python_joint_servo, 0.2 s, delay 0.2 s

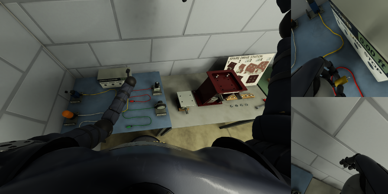R joints 106 27 -65 83 -111 102 -131, 598 -126 622, 0 0 -100, 100 0 0, 96, tips 15 -12 123, 21 106 124, 4 106 125, -13 107 122, -28 104 102. L joints 20 -1 -23 74 -16 -94 122, 539 144 36, 24 -26 -94, 10 -95 29, 4, tips 17 -33 106, 18 -60 107, 6 -45 63, -10 -43 56, -22 -42 51. Torso joints 852. Base. Head 0 62. Camera 115 0 744, 47 0 -88, 0 -100 0
right.servo_j([1.855, 0.476, -1.138, 1.445, -1.929, 1.776, -2.280])
right.gripper.move(0.096)
right.move_thumb(0.015, -0.012, 0.123)
right.move_index(0.021, 0.106, 0.124)
right.move_middle(0.004, 0.106, 0.125)
right.move_ring(-0.013, 0.107, 0.122)
right.move_little(-0.028, 0.104, 0.102)
left.servo_j([0.351, -0.024, -0.397, 1.293, -0.282, -1.639, 2.134])
left.gripper.move(0.004)
left.move_thumb(0.017, -0.033, 0.106)
left.move_index(0.018, -0.060, 0.107)
left.move_middle(0.006, -0.045, 0.063)
left.move_ring(-0.010, -0.043, 0.056)
left.move_little(-0.022, -0.042, 0.051)
torso.move(0.852)
base.move(0.000, 0.000, 0.000)
head.move(-0.001, 1.080)

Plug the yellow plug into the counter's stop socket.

right.servo_j([1.855, 0.474, -1.138, 1.440, -1.929, 1.775, -2.282])
left.servo_j([0.421, -0.020, -0.410, 1.200, -0.247, -1.615, 2.153])
left.gripper.move(0.000)
left.move_thumb(0.018, -0.037, 0.105)
left.move_index(0.018, -0.055, 0.106)
left.move_middle(0.006, -0.044, 0.063)
head.move(0.002, 1.077)
